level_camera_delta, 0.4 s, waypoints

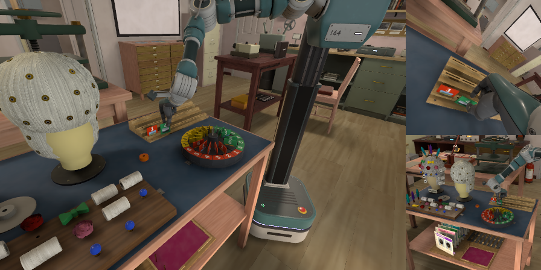R -140 359 719, -7 99 9, -55 -11 83, 6, tips 15 32 124, 16 62 126, 6 44 74, -10 40 66, -22 39 59. Base. Camera 414, 2 50 87, 100 -4 0

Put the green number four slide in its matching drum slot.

R500505500500501499494t500505500i501492500m500499499r500500500l500500500 B500500500
